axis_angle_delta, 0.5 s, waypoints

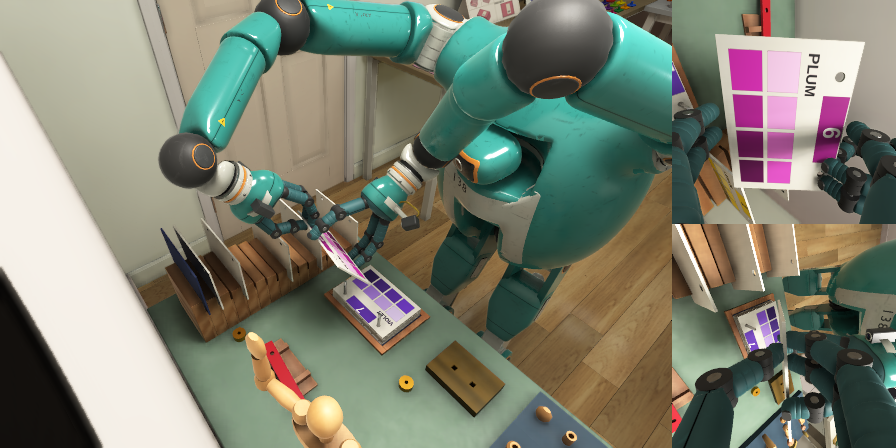R 449 -142 991, -65 11 -75, -74 13 66, 0, tips 0 -6 145, 12 7 146, -12 7 146. L 418 -87 953, 78 -14 -61, 60 -10 79, 113, tips 0 66 146, 12 -64 147, -12 -65 147. Base. Camera 728 307 1472, -45 -58 -68, -78 62 -1

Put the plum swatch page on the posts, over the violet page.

right position: 0.0 0.0 0.0; thumb: 0.0 2.4 -1.4; index: 0.0 -2.0 -1.0; middle: 0.0 -2.0 -1.1
left position: 0.3 0.0 -0.2; rotation: 0.92 -0.40 -0.05 0.7; gripper: 10.0; thumb: 0.0 -0.6 0.0; index: 0.0 0.9 0.0; middle: 0.0 0.9 0.0
base: 0.0 0.0 0.0
